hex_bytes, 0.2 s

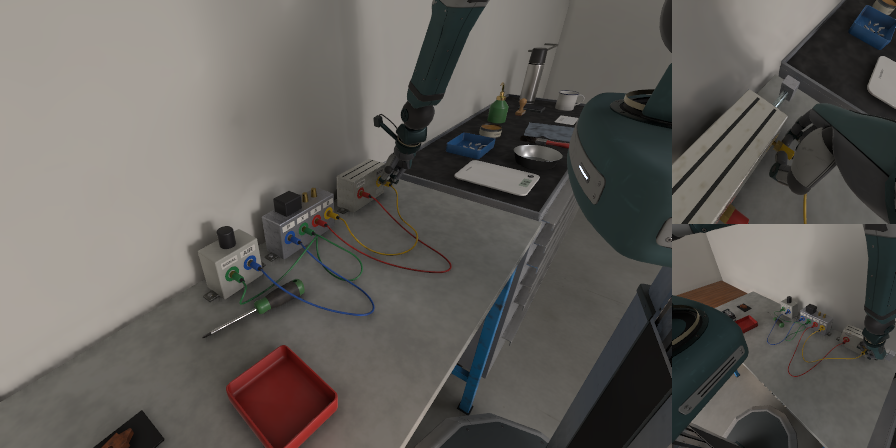R 126 464 913, -52 84 -19, 48 46 75, 4, tips 18 34 106, 18 60 109, 7 45 62. Base. Camera 504, -1 54 84, 100 2 0

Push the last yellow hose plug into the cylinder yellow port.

7937FB7D587B70589AE8E7FD7E080E7FE80E7F8800800800800800800
